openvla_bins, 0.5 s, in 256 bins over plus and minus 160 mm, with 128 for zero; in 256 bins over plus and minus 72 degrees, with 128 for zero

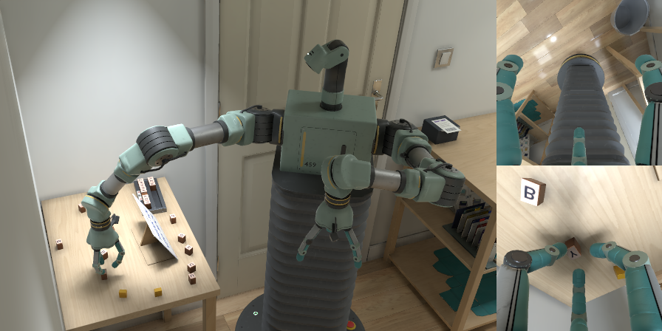R -447 313 1848, -1 87 49, 70 36 -62, 36, tips 0 -26 147, 21 12 146, -23 13 146. L 206 211 1494, -4 83 56, -92 18 -33, 142, tips 0 82 147, 71 -41 147, -71 -41 147. Base. Camera 1361, 4 -83 -56

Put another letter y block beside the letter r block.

127 141 136 128 130 130 66 128 128 128 128 128 128 128 128 128 128 128 128 128 128 128 255 128 128 128 128 128 128 128 128 128 128 128 128
